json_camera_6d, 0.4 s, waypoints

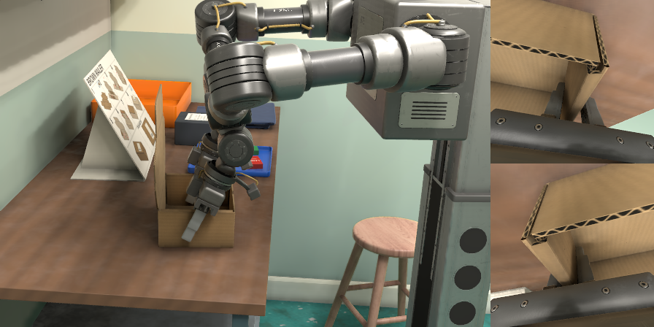R -128 77 1734, -42 86 28, 3 32 -95, 14. L -116 140 1509, -47 85 26, 3 31 -95, 25. Base. Camera 653, 4 -95 -32
{"right": {"position": [-0.128, 0.077, 1.734], "rotation": [0.906, 0.392, 0.159, 0.028, 0.319, -0.947], "gripper": 0.014}, "left": {"position": [-0.116, 0.140, 1.509], "rotation": [0.884, 0.436, 0.171, 0.033, 0.307, -0.951], "gripper": 0.025}, "base": [0.000, 0.000, 0.000]}

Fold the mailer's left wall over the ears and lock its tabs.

{"right": {"position": [-0.131, 0.087, 1.742], "rotation": [0.884, 0.431, 0.180, 0.038, 0.318, -0.947], "gripper": 0.014}, "left": {"position": [-0.121, 0.140, 1.514], "rotation": [0.883, 0.432, 0.183, 0.043, 0.313, -0.949], "gripper": 0.000}, "base": [0.000, 0.000, 0.001]}
